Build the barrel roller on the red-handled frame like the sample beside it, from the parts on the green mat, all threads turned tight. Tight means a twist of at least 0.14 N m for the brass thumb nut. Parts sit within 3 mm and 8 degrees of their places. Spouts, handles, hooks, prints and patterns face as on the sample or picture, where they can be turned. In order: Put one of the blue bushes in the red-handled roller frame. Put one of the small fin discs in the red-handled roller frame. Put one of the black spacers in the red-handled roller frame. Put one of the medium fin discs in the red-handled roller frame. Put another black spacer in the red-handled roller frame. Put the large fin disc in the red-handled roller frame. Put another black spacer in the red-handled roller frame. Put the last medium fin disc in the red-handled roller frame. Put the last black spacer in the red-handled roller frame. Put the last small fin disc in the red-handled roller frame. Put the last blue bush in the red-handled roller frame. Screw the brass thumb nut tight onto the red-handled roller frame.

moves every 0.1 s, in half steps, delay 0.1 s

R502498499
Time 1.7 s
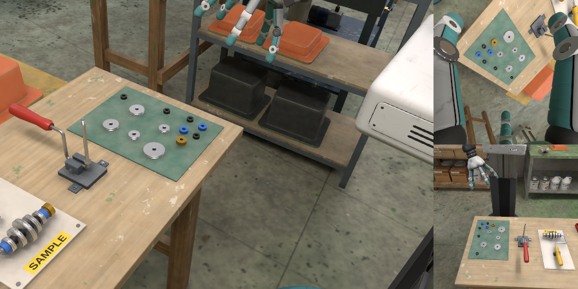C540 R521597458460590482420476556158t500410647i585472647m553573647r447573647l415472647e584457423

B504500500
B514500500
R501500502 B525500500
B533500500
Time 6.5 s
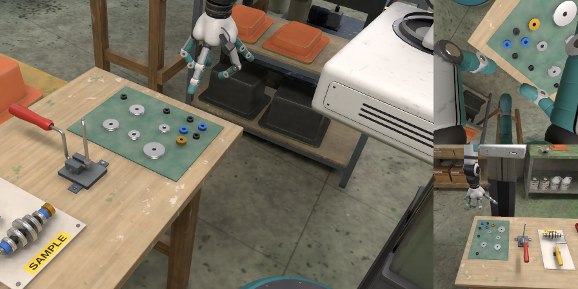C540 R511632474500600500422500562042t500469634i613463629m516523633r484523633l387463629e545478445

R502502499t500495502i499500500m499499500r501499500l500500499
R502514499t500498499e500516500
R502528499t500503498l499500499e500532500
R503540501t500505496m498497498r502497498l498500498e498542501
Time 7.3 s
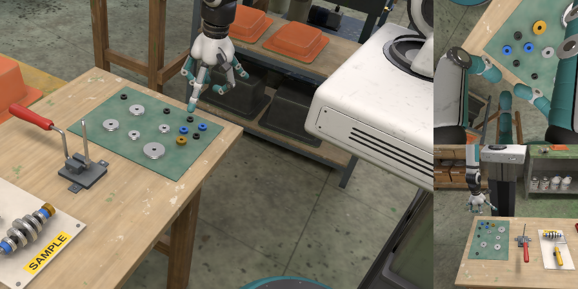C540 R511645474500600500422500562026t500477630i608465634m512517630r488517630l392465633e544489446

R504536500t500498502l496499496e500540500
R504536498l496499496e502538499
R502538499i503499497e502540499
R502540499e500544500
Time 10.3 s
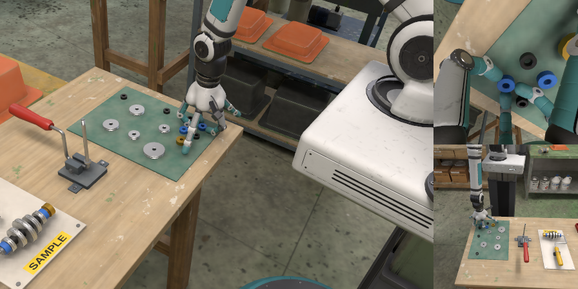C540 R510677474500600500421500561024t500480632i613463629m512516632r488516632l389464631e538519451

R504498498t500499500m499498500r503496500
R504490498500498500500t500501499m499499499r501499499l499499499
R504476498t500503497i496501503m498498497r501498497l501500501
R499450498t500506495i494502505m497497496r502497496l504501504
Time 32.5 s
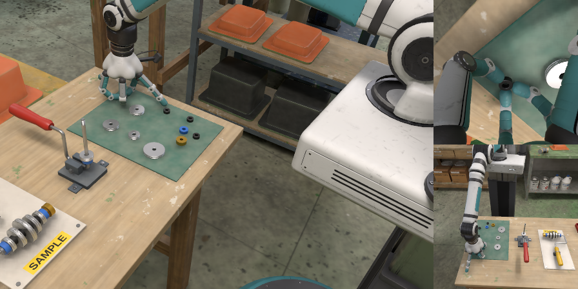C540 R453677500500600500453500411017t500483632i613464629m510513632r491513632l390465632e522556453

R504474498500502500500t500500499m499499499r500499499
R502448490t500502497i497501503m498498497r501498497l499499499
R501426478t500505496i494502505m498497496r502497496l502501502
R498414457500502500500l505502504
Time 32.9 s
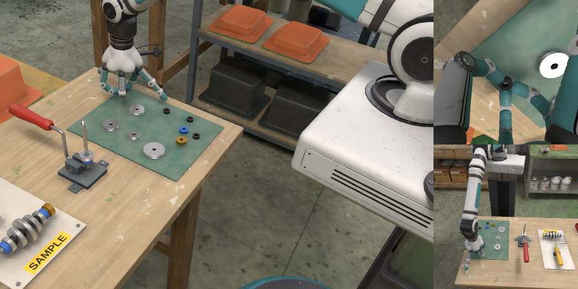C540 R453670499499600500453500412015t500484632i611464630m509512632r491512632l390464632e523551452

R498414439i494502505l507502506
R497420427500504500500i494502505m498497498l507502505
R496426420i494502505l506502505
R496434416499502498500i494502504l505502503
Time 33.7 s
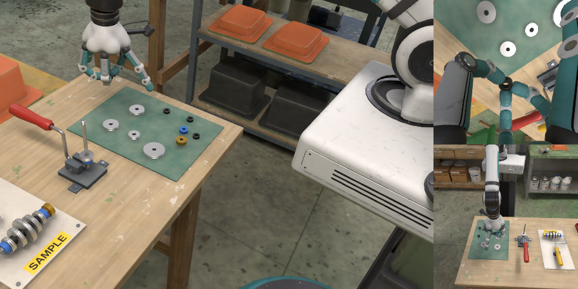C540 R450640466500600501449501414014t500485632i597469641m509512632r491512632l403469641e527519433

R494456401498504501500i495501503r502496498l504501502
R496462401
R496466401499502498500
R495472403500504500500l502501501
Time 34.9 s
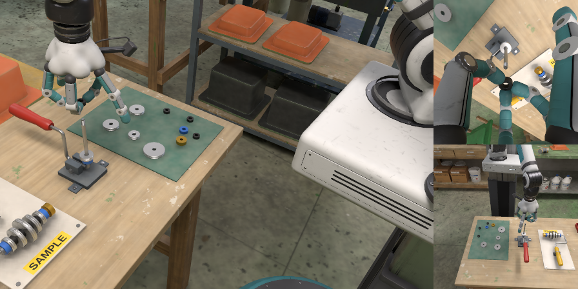C540 R447627421500600500444500417014t500485632i591470645m509512632r491512632l409471645e531506411

hold
R502512499
R502526499
R502536499
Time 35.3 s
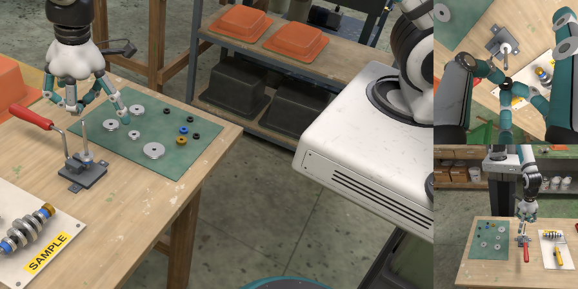C540 R447629421500600500444500417014t500485632i591470645m509512632r491512632l409471645e530507411

R503536501
R503528501
R503518501
R504520500
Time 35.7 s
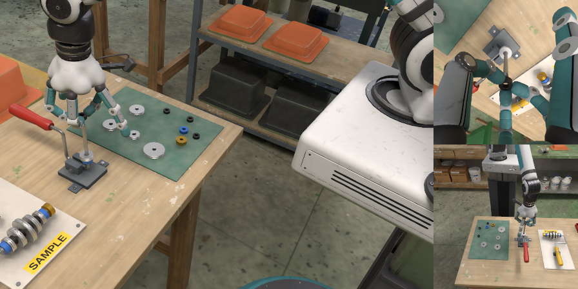C540 R446636421500600500444500417014t500485632i591470645m509512632r491512632l409471645e527510411

R504530500
R503546501
R503558501
R503566501
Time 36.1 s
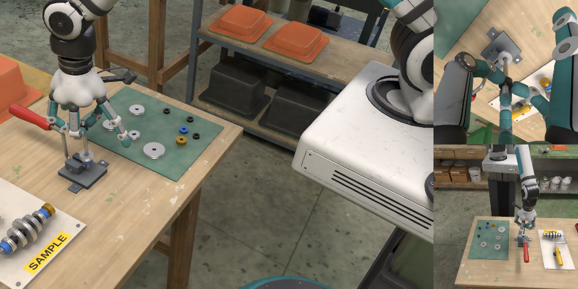C540 R447645421500600500444500417014t500485632i591470645m509512632r491512632l409471645e524514412

R503562501
R504546500
R504528500
R503512501
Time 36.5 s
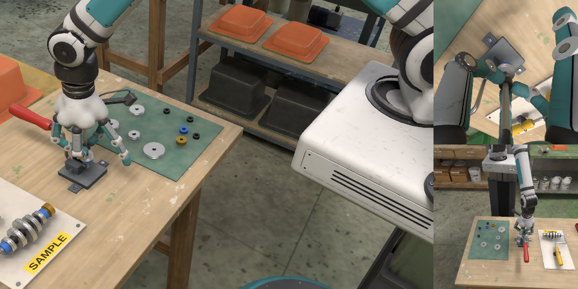C540 R447657421500600500444500417014t500485632i591470645m509512632r491512632l409471645e519522412

hold
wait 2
Rt500502498m499499499r501498498l501500500
Rt500499500m500499500r500499500l500499500
R502496499500498500500m500501500r500501500l499500500
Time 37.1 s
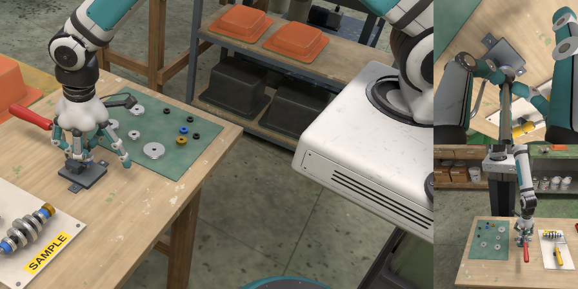C540 R447658421500600500444500417014t500484632i591470645m509512632r491512632l410471645e519523412

Rm501501500r499501500l499500500
Rt500499500r499501500
R503498501500498500500m501501500r499501500
Rt500495500i501500499m503504500r497504500l499500499
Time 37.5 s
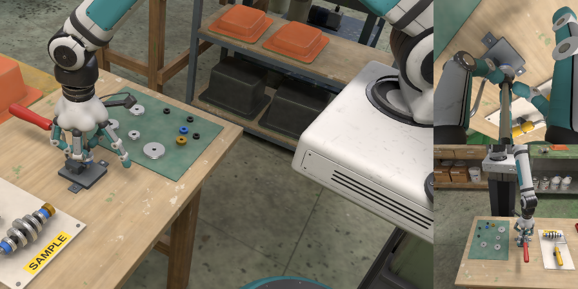C540 R447658421500600500445500417017t500483632i591470645m510514632r490513632l409470645e519523412

R503496501t500492500i512496493m505507500r495508500l489497493
R504486500t500489500i516495489m507509500r493510500l484495489
R504470500t500489501i516495489m507510501r493510501l483494488
R503444501t500493501
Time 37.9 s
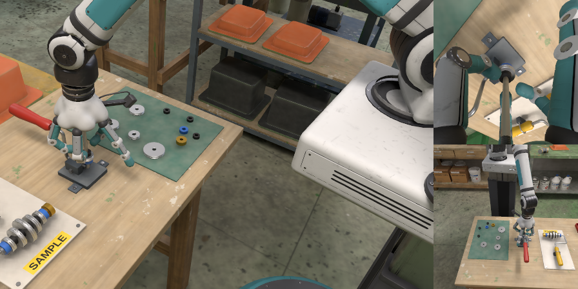C540 R447657421500600500446500416033t500475632i601467639m514519632r486519632l401468640e519522412

R503422501i507498494l493497494
R503410501500498500500i506498494
R503412505500496500500i504499496l497499498
R504432527499494498500
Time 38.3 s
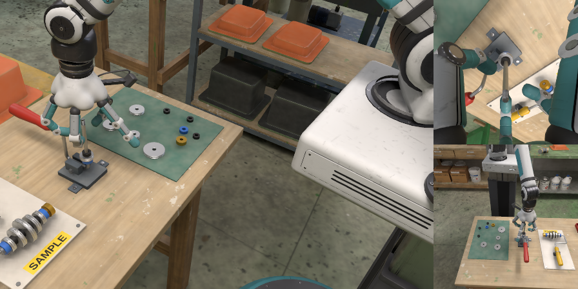C540 R447642421499600500446500416048t500468633i609464633m519526633r481526633l389464631e525513412

R508458551499494498500
R508492575500494500500
R510518592500492500500l498500498
R511540596500492500500
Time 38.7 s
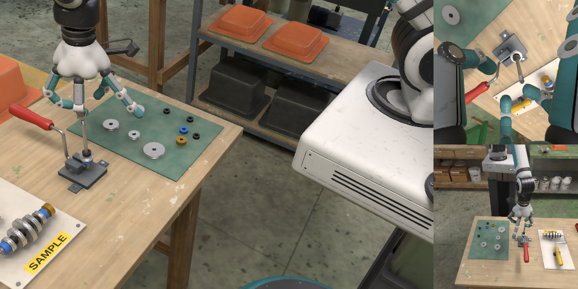C540 R447633431500600500450500414049t500468633i608465633m519526633r481526633l389464631e528510416

R511554590500494500500
R510562584501494502500
R508570580501492502500l497499497
R509574573501492502500
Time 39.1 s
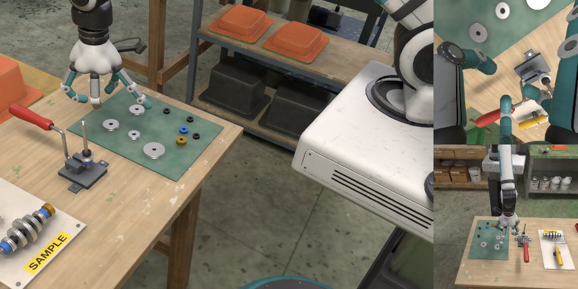C540 R449644451500600500454500411049t500468633i608465633m519526633r481526633l389464631e525518426

R508578565502494499500
R507572548502494499500l498499498
R505562531501494502500
R504542518501494502500
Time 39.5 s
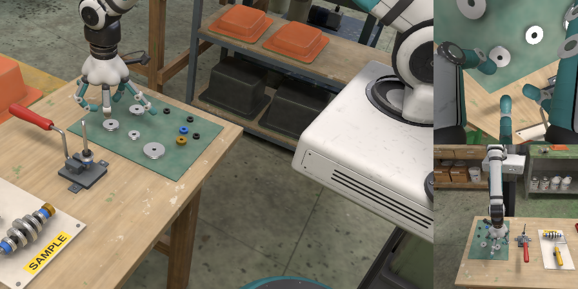C540 R450661464501600500459500409049t500468633i608465633m519526633r481526633l388464630e520531435

R503526507
R503510501501498502500
hold
hold
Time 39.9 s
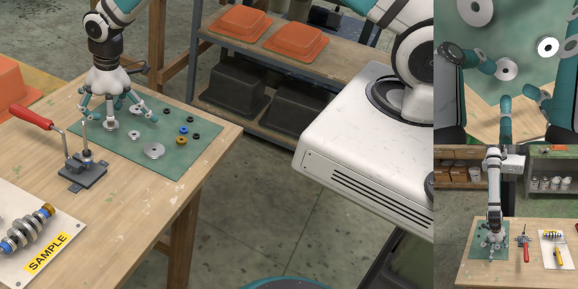C540 R450668467500600500462500407049t500468633i608465633m519526633r481526633l387463629e519536436

R503498501
R503500501
R503508501
R503518501
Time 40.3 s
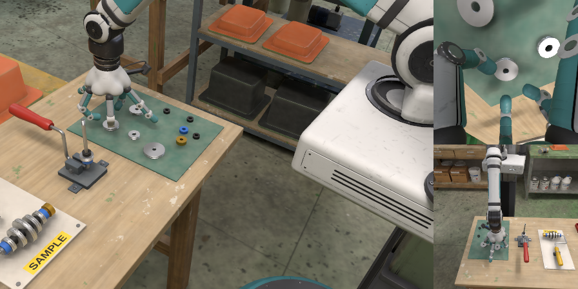C540 R450668467500600500462500407049t500468633i608465633m519526633r481526633l387463629e519536437

R503530501
R502538499
R502532499
R504520500
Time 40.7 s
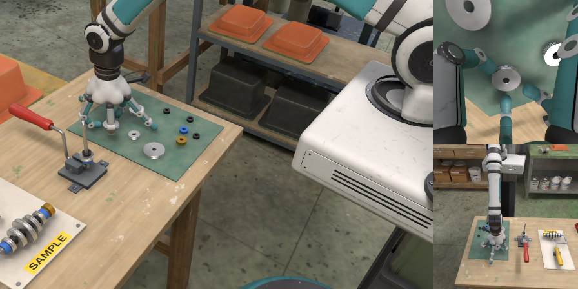C540 R450675467500600500462500407049t500468633i608465633m519526633r481526633l387463629e517540437

R503506501
hold
Ri505498495
Ri506498495
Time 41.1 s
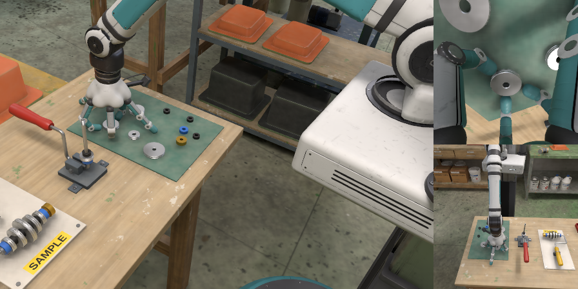C540 R450677467500600500462500407049t500468633i608465633m519526633r481526633l387463629e517542437

Rt500501500i505499496m499498500r501498500
Rt500504500i503499497m497495500r503496500
hold
R504500500500502500500m497496500r503495500
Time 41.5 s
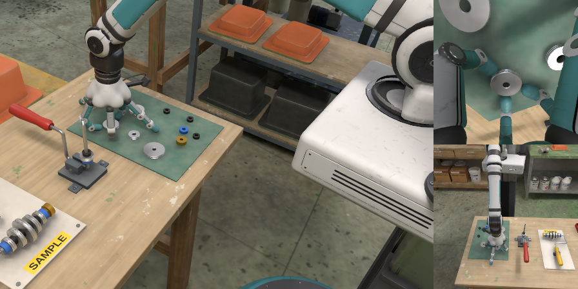C540 R450677467500600500462500407044t500470633i612464630m518524633r483524633l387463629e517542437

Rm497496500r503496500
R504500500500502500500t500496501m499500500r503496500
Rt500503499m499499499r500499499l501500500
R504502500500502500500t500506497i500500499m498498498r501498498l502501502
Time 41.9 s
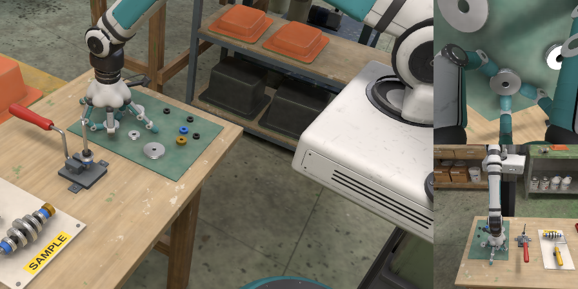C540 R450677467499600500461500408039t500470633i611464631m516522633r485521633l387463629e517542437

R504498500t500509497i497501503m497497498r502498498l505502504
R503486501t500507497i494502505m497496498r502496498l506502505
R502470499i494502505l507502505
R503442492500502500500i494502505m498495497r502495497l504501503
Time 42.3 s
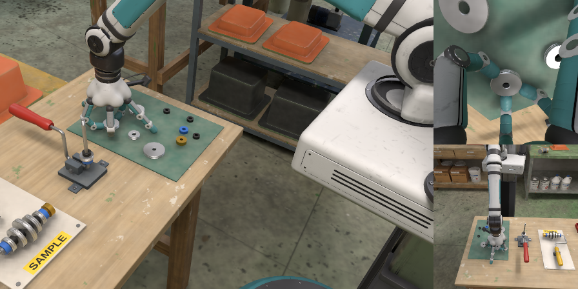C540 R450675467500600500460500408037t500474632i606465635m516522633r485521633l396466637e517542437

R502416481500504500500i494502504l502501501
R499402465500506500500
R498402448499508498500
R497406435499508498500i495502503r502496498l498499498
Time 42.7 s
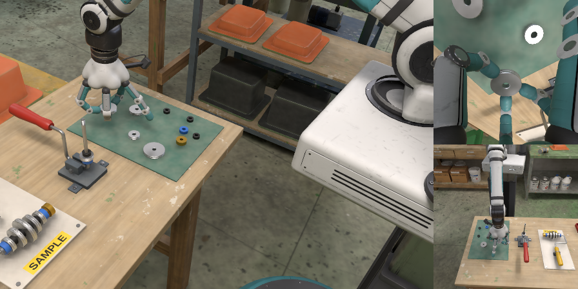C540 R450658461500600500457500410037t500474632i599468640m516522632r485521632l403469642e521529434

R497414427500508500500i494502503
R495422418500508500500
R497430411500508500500i495501502
R496442409498508501500i495501502
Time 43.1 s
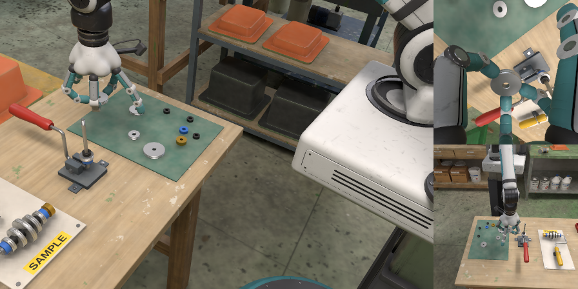C540 R449640445500600501452501413037t500474632i593470643m516522632r485521632l405469643e526516424

R496454409497508499500
R497468422499508498500
R498480437500508500500
R498488457498506501500
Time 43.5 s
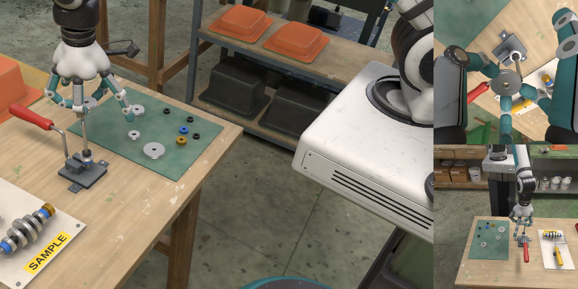C540 R447632426500600501446501416037t500474632i590471645m516522632r485521632l405469643e529509414

R501494473498506501500
R501498488
hold
R503498501
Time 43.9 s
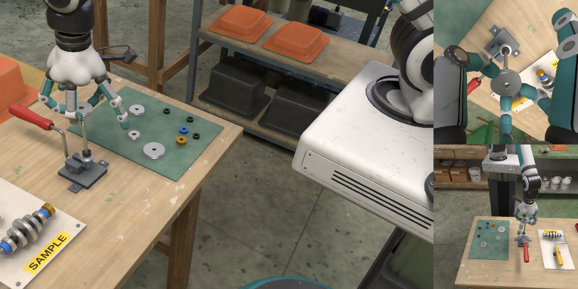C540 R447631421500600500443500418037t500474632i589471645m516522632r485521632l405469643e529508411

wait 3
R503508501
R503518501
R503520501
R503518501
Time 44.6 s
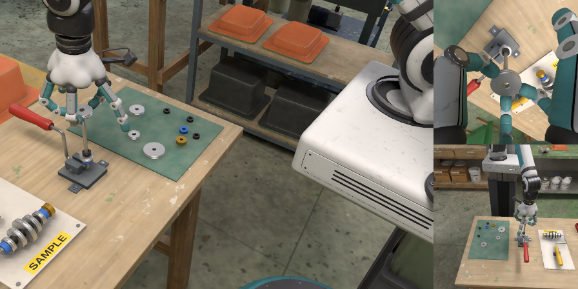C540 R447633421500600500443500417037t500474632i589471645m516522632r485521632l405469643e528509411

R503514501
R503514501
R503526501
R503540501
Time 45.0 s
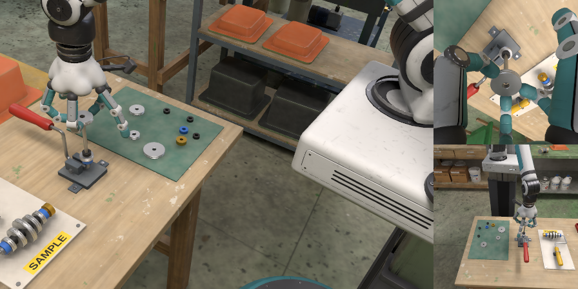C540 R447637421500600500443500417037t500474632i589471645m516522632r485521632l405469643e527511411

R502550499
R504556498
R504558500
R503554501
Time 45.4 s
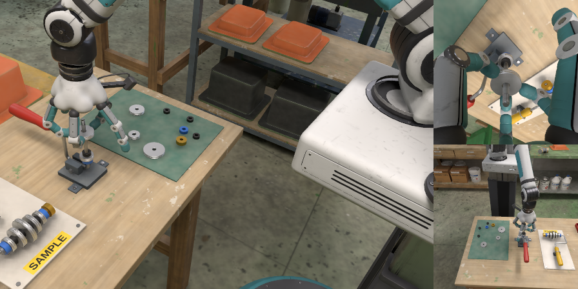C540 R447648421500600500443500417037t500474632i589471645m516522632r485521632l405469643e522517412

R503540501
R503524501
R503508501
hold
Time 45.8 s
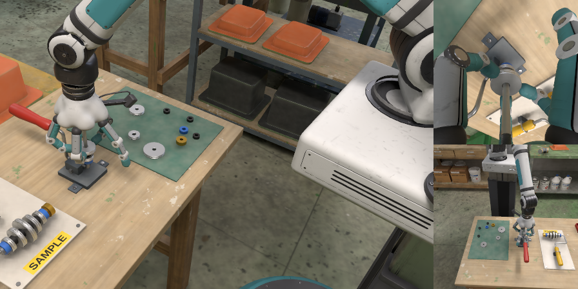C540 R447658421500600500444500417037t500474632i589471645m516522632r485521632l405469643e519522412

hold
Rt500504498m499496499r502497499l496499497
R502498499500498500500t500501499m499499499r501499499l499500499
Rt500499500m500501500r499500500l499500500
R504498500500498500500r499500500
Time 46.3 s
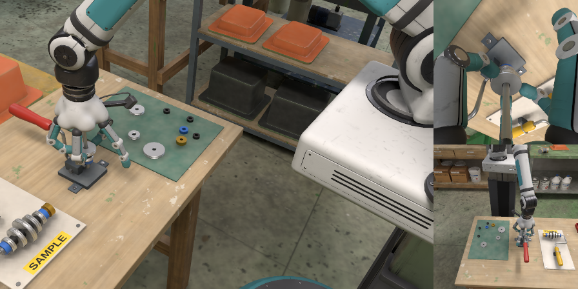C540 R447658421500600500444500417038t500473633i589471645m516522633r485521632l406470644e519523412

Rt500499500m501501500r499501500
R503496501500498500500
Rt500497500i504499498m502502500r498503500l496499498
Rt500496500m502503501r498503500l497499498
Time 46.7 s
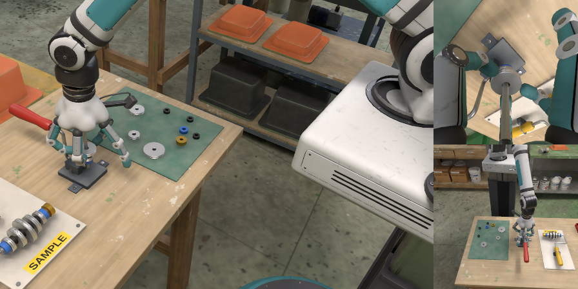C540 R447658421500600500445500416041t500471633i589471645m517524633r484522633l405469643e519523412

R503492501t500497500i510497494m501502500r498503500l492497495
R503484501i512496493m501501500l491497493
R504474500i512496492r499501500l493497494
R504472500i513496491l490497491
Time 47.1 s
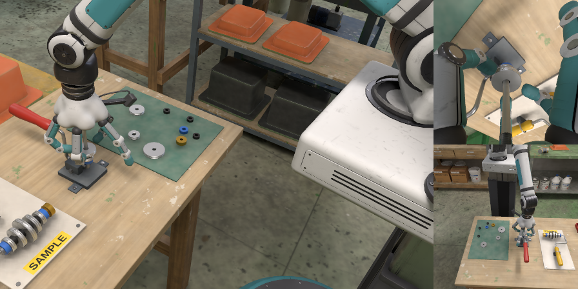C540 R447656421500600500445500416047t500468633i598468640m518526633r482525633l399467639e519522412

R502480499i510497492l491497493
Ri506498495
R503498501i503499497
hold
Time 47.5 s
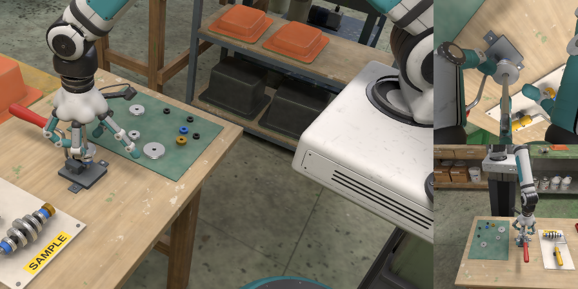C540 R447653421500600500445500416048t500468633i611464631m519526633r481526633l389464630e520520412

Ri502500499
hold
R503492501t500503500m498497500r502497500
R503480501t500506500m497496500r503496500
R503458501500498500500t500509500m497496500r503496500
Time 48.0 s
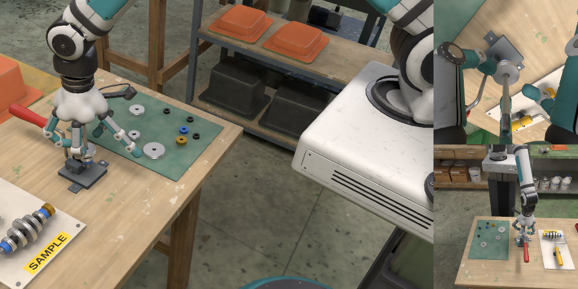C540 R447653421500600500445500416047t500468633i613463629m518525633r482525633l388463630e521519412

R502432499m497496500r503496500
R506416504500498500500m497496500r503496500
R510408513500496500500t500502499i499500501m499498499r501498499
R520412533500496500500i500499500m499499500r501499500
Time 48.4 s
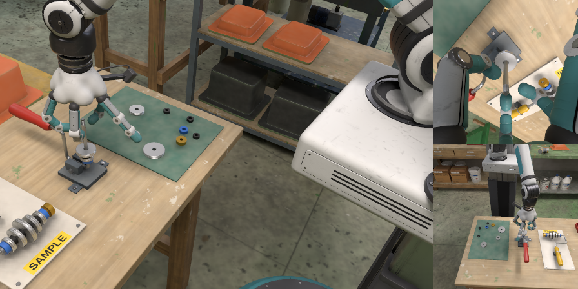C540 R447640422500600500446500416033t500477633i613464629m515520633r485520633l388463630e526512412

R534424555500496500500m499499499r501499499
R545438574t500502499i499500501m498498499r502498499l502501502
R549450583499496498500t500499500i500500499m500499500r500499500l500500499
R551460587t500499501m500499501r500499501l499500499
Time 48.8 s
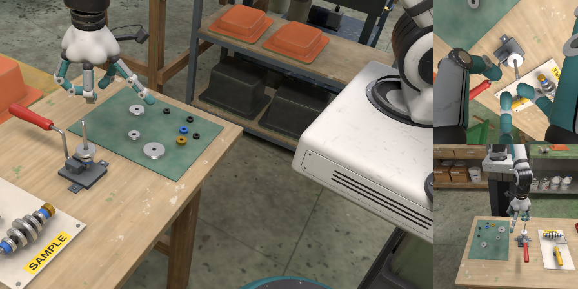C540 R453624432499600500449500414029t500478632i612463630m514519632r487519632l388464630e536502415

R552466588500496500500m500500501r500500501
R554472588500496500500i504499496
R554476589500496500500i504499496
R555482591502496499500
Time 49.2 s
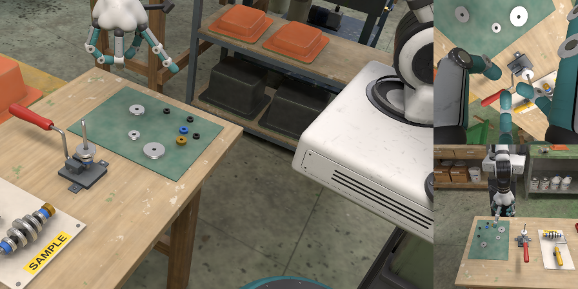C540 R464616451500600499451499413029t500477633i609464632m513518633r487518633l387463629e544497422

R554488594502496499500i504499496
R553496592502496499500
R554508589500496500500
R551530582500496500500
